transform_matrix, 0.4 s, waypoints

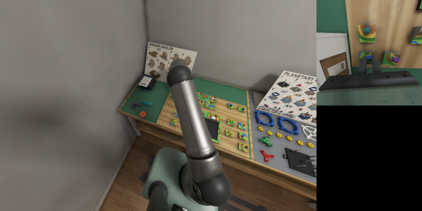R 625 256 43, 0 0 -100, -99 -11 0, 15. Base. Camera -2 176 724, 51 20 -84, 37 -93 0
matrix: 0.112 -0.994 0.001 0.625 -0.994 -0.112 -0.002 0.256 0.002 -0.001 -1.000 0.043; gripper: 0.015
base: 0.000 0.000 0.000

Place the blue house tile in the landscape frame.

matrix: 0.138 -0.990 0.001 0.624 -0.990 -0.138 -0.002 0.253 0.002 -0.001 -1.000 0.057; gripper: 0.000
